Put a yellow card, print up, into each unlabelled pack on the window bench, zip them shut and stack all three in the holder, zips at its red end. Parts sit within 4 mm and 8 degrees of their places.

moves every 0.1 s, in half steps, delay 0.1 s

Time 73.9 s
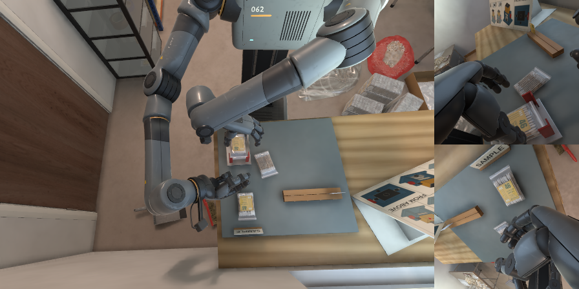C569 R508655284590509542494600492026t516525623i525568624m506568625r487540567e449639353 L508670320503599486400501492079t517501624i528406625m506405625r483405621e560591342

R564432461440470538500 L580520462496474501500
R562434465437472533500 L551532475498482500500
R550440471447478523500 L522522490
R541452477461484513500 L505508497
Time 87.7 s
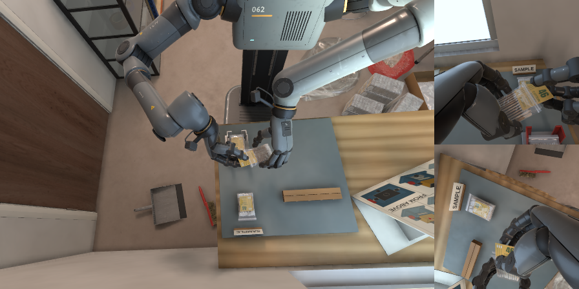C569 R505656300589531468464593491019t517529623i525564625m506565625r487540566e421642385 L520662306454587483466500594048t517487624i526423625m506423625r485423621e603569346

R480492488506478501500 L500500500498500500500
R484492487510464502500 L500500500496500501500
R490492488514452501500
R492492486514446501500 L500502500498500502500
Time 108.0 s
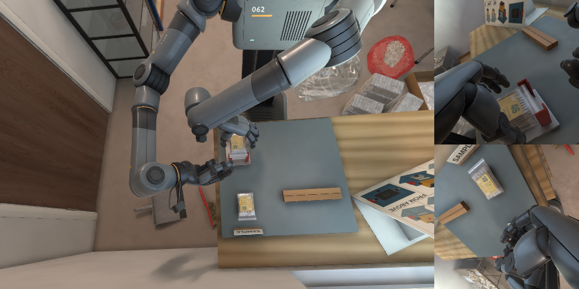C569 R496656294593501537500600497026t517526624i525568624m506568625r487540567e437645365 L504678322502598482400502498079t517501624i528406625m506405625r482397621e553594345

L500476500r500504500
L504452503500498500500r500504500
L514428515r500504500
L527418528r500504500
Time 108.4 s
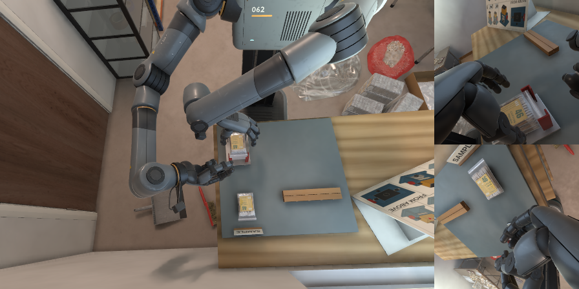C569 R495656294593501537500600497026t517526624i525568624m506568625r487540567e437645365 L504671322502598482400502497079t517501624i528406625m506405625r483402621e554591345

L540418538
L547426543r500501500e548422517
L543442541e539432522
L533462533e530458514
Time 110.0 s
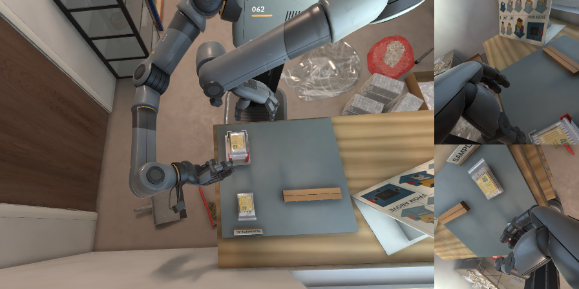C569 R496656294593501537500600497026t517526624i525568624m506568625r487540567e437644365 L516651333503598482400502498079t517501624i528406625m506405625r483405621e567571348

hold
hold
hold
hold
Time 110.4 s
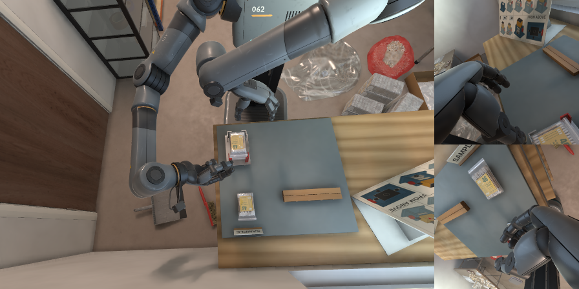C569 R496656294593501537500600497026t517526624i525568624m506568625r487540567e437644365 L516651333503598482400502498079t517501624i528406625m506405625r483405621e567571348

done
